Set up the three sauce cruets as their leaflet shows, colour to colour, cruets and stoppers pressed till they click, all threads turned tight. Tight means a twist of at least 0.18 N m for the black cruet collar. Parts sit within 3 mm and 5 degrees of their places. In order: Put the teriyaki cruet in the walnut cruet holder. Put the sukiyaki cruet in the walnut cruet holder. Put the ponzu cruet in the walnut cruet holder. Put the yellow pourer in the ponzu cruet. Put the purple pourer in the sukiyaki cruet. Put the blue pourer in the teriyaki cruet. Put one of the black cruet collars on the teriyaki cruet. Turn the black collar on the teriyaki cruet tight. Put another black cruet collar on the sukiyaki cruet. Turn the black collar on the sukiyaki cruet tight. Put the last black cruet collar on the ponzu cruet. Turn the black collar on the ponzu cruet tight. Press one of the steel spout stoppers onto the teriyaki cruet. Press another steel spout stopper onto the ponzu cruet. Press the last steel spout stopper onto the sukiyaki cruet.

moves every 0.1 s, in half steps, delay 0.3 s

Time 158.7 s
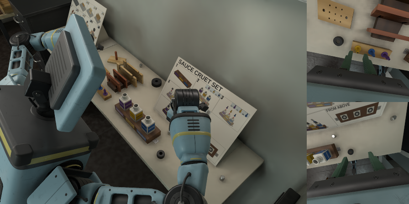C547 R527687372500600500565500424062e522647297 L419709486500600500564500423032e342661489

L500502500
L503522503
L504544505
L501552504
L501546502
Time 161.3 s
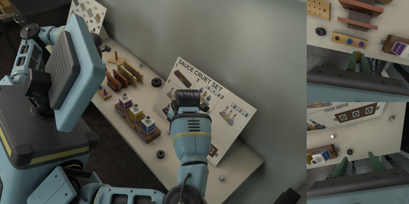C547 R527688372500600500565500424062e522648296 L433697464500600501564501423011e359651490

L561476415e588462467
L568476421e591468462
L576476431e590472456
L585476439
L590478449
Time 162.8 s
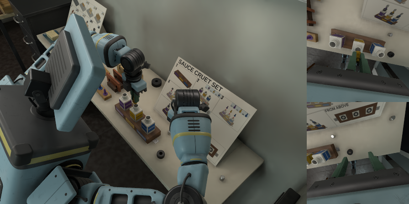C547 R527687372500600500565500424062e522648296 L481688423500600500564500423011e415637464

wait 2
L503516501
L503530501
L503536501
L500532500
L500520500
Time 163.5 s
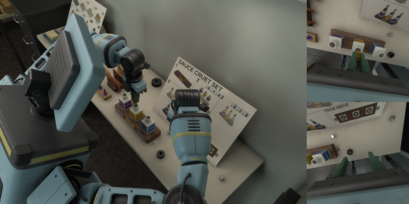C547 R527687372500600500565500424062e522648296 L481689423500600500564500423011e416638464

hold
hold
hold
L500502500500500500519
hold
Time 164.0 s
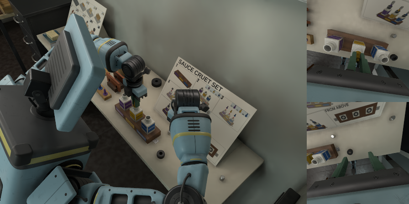C547 R527687372500600500565500424062e522648296 L481695423500600500564500423011e416641465

hold
hold
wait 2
L500472500
L497444503
L479432518e472466504
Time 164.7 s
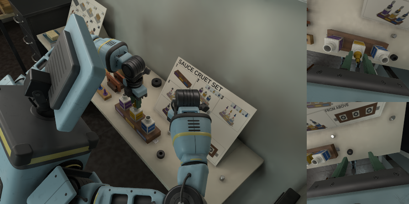C547 R527688372500600500565500424062e522648296 L481696423500600500564500423030e416641465

L458444538e452470521
L439482557e433490545
L428520567
L424540573
L424542573
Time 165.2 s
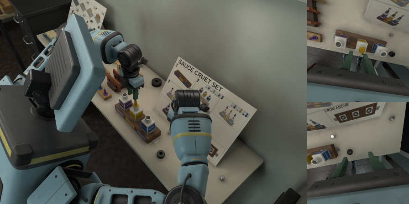C547 R528688372500600500565500424062e522648296 L477683427500600500564500423030e410635467

L423542571
L422542569e411530542
L423540571e408530534
L423540571e406534528
L429546565
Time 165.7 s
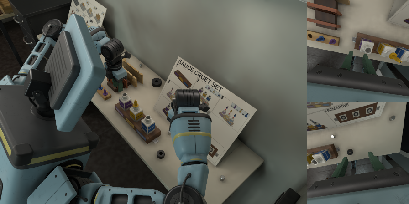C547 R527688372500600500565500424062e522648296 L457692446501600500564500423030e388642483

L441548555
L466544531
L489534510
L499520503
L500510500
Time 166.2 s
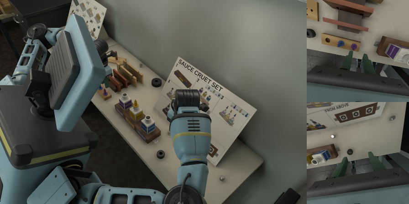C547 R527687372500600500565500424062e522648296 L438704464500600500564499423030e365652490

hold
L500502500
hold
hold
L500524500
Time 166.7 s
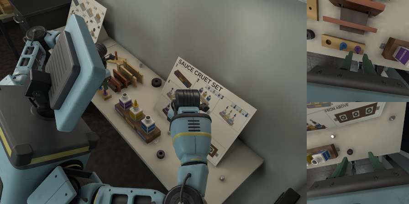C547 R527687372500600500565500424062e522648296 L436709466500600500564500423030e363655491

L500548500
L500554500e503514503
L501544502
L500526500
hold
hold
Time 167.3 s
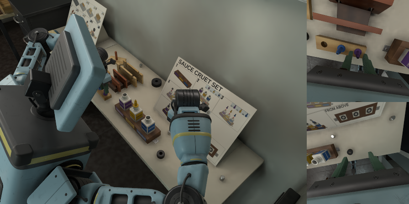C547 R527687372500600500565500424062e522648296 L436717466500600500564500423030e364657491

L500500500500500500470
hold
hold
hold
hold
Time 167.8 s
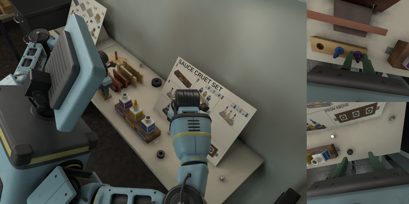C547 R527688372500600500565500424062e522648296 L436721466500600500564500423021e364659492

hold
L500474500
L502446499
L509424495
L518414485
L539420467e544454487
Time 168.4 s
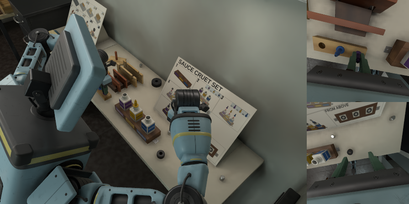C547 R527688372500600500565500424062e522648296 L436717466500600500564500423011e364658492

L558436452e569450480
L568446445
L571450442
L571452442
L569452444e577464460
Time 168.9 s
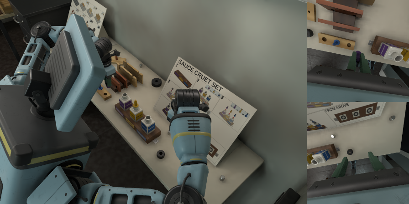C547 R527687372500600500565500424062e522648296 L446697458500600500564500423011e373647488

L563464449e567468460
L553480456
L531500474
L510516492
L500518500
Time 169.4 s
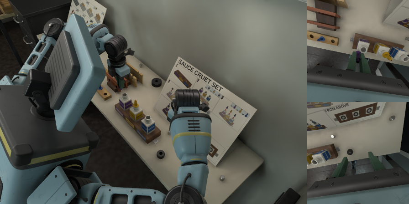C547 R527688372500600500565500424062e522648296 L464686442499600500564500423011e394638479

L498510501
L500504500
hold
hold
hold
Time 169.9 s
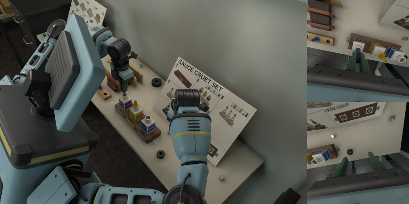C547 R527687372500600500565500424062e522648296 L466688440500600500564500423011e399638477

hold
L500516500
L500532500
L501536502
L501530502
L500520500
hold
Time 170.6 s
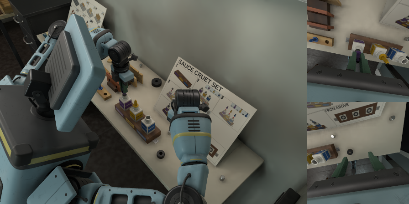C547 R527688372500600500565500424062e522648296 L466692440500600500564500423011e399640477

hold
L500500500500500500519
hold
hold
L500500500
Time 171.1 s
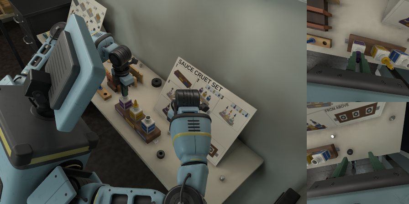C547 R527687372500600500565500424062e522648296 L466696440500600500564500423011e399642478

hold
hold
R515500482 L500476500
R530500464 L497450503e494472489
R545500446 L483434512502500499500
R551500440 L467440526503500497500
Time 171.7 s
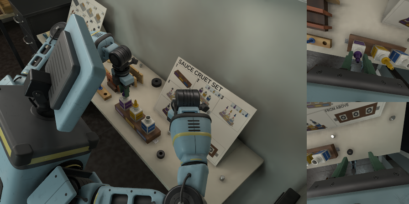C547 R528688372500600500565500424062e522648296 L466695440500600500564500423030e399642478

R545500448 L446476546504500494500
R531500466 L434518559504500494500
R516500484 L427540564504500494500
L427544564505500496500e407530532
L428542561505500496500
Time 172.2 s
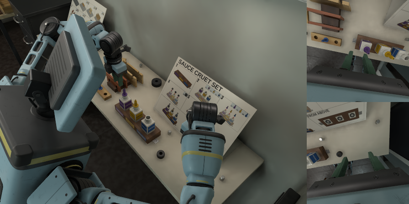C547 R539688358500600500565500424062e521652286 L458684448503600503564500423030e390637480

L430540560506500494500
L428544561506500494500
L430544560505500496500
L439546551503498497500
L454548537503498497500
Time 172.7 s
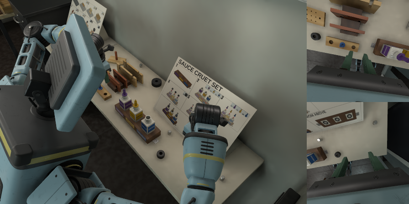C547 R540688357500600500565500424062e520653285 L438696465509599507564500423030e365647489

L476540521e461518497
L492528507502500499500e487506498
L500516500
L500510500
hold
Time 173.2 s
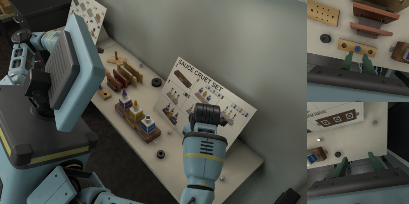C547 R540688357500600500565500424062e520653285 L426707476512599510564500424030e345658489

hold
hold
L505524502
L506548506
L507556508
L506548506
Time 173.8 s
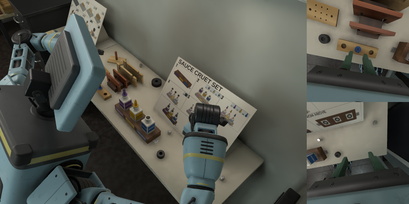C547 R540688357500600500565500424062e520653285 L426709475512599510564500423030e345659490

L503528503
hold
hold
L500500500500500500470
hold
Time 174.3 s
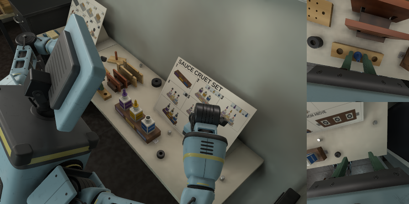C547 R540688357500600500565500424062e520653285 L428721477512599510564500424030e347663491

hold
hold
hold
hold
L500478500
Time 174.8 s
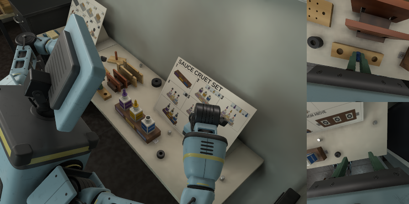C547 R540688357500600500565500424062e520653285 L428720477512599510564500424011e347663491

L502450499
L509424490500502500500e509466497
L517416475e524454496
L535432448500504500500
L549460428500506500500
L556474417500508500500
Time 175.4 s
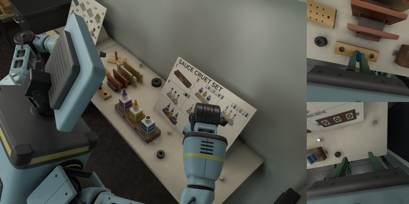C547 R540687357500600500565500424062e520653285 L429711476513599510564500423011e347659490

L559476414500510500500e590458490
L557478414498508501500e590458484
L557478414498508501500e591460477
L559478414499508498500e589464471
L559476414499508498500e589468465
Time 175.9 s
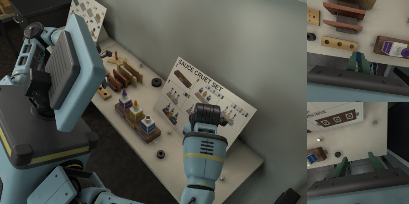C547 R540688357500600500565500424062e520653285 L441699457513599510559501419011e366648489

L558476416500508500500e587470459
L560476418500508500500e585472453
L566478422499508498500e582478448
L572478426499508498500e580484445
L578478437500508500500e577488441
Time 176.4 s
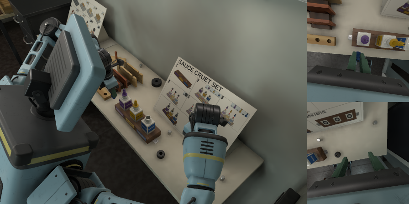C547 R540687357500600500565500424062e520653285 L456692434513599509553501415011e391638480

L584478443500508500500e575492436
L591480451499508498500e569498436
L593482457499508498500e564504435
L583490465499506498500e557508440
L569502472501506497500
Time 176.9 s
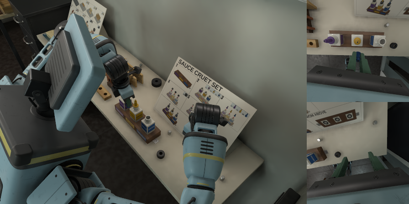C547 R540688357500600500565500424062e520653285 L476686415513599508547501412011e413633464

L542512486
L516520497
L503516501
L499510503
hold
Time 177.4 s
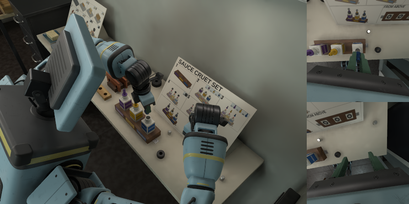C547 R540688357500600500565500424062e520653285 L495685406514599507542500409011e427636449

L500502500
hold
hold
hold
L500516500
L499532498
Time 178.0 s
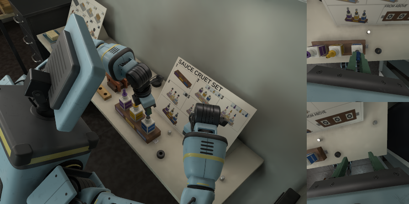C547 R540688357500600500565500424062e520653285 L496688406515599507542500409011e427637450

L498538501
L498532501
L499520498
hold
hold
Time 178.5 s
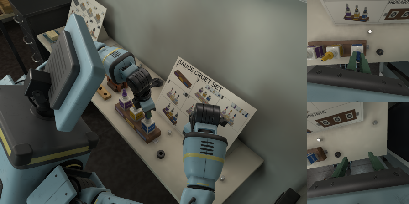C547 R540688357500600500565500424062e520653285 L496694406515599507542500409011e428639451

L500500500500500500519
hold
hold
hold
hold
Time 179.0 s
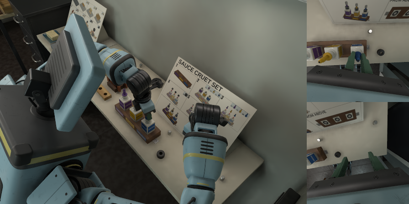C547 R540688357500600500565500424062e520653285 L496695406515599507542500409025e428641451

hold
R484514510 L498474501e494482494
R466530523500500500491e501500504 L491450503
R448542533 L462446518499500503500
R438550541500502500500 L432460534496500506500
R434558546 L412476545496500508500
R432558547 L403486549496500508500
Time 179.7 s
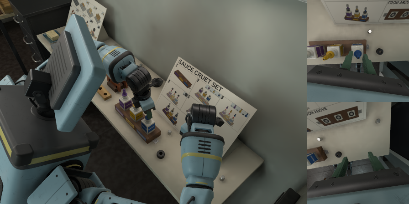C547 R537691359500600500565500424054e521653286 L495690406515599507542500409030e427637451

R433558545e510502541 L402492547496500508500e422490563
R435560544500502500500e510498547 L400492547496500508500
R447558535 L401492549496500508500
R462556524 L399494550496500508500
R481544513 L399494550497500510500
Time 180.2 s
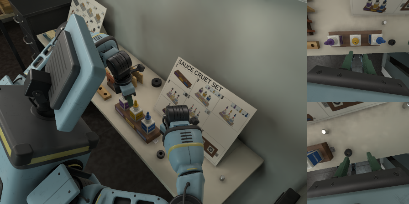C547 R519706371500600500565500424053e524654294 L472683417510599504542500409030e410634467

R495526504 L402494547499500509500
R500514500 L404498546498500507500e409516536
R500508500 L411508542496500508500e413520530
L442526529e445522519
L477538512
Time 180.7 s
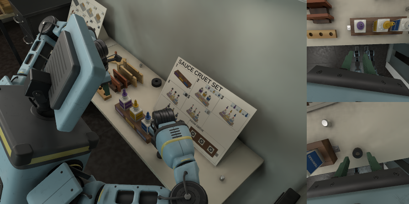C547 R511719377500600500564499423053e526657301 L446682431504600502542500409030e387637481

L494528502
hold
hold
L500500500
R500502500
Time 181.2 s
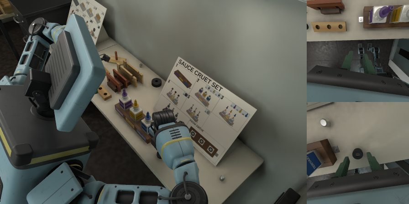C547 R511720377500600500564500423053e526658301 L433687437500600500542500409030e374642486

R500516500
R500530500
R500534500
R500528500
R500516500
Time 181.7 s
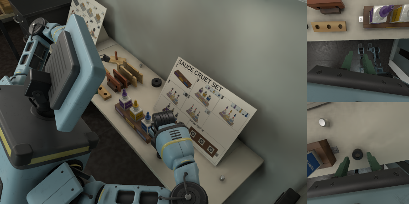C547 R511722377500600500564499423053e526658302 L433687437500600500542500409030e374642486

hold
hold
R500500500500500500469
hold
hold
hold
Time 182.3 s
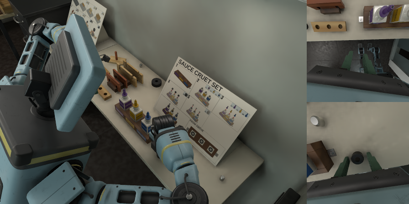C547 R511727377500600500564499424053e526661302 L433687437500600500542500409030e374642486

hold
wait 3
R500474500
R500444500e494472496
R500416500e491458493
R498400501e490456495
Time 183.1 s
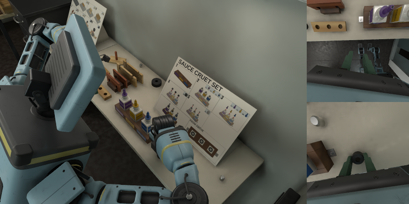C547 R511727377500600500564499424034e526661302 L433687437500600500542500409030e374642486

R495392504500498500500e488454502
R494394513500494500500
R482414534500482500500
R469436557498470501500
R464456572498464501500
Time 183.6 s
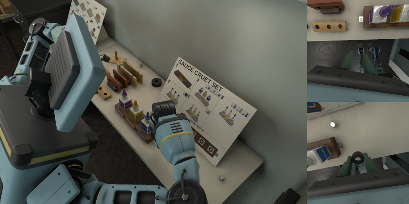C547 R510704377500600500565500424034e524651301 L433687437500600500542500409030e374641486

R464468574500462500500e487472579
R464474572502462499500
R463478570502464499500
R469494562500468500500
R478512546500476500500
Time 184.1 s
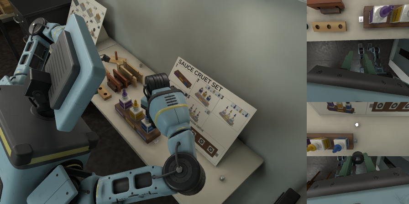C547 R503688392500600499582499443034e522642318 L433687437500600500542500409030e374642486

R489524523503488501500
R496528508
R502520499
R500510500
hold
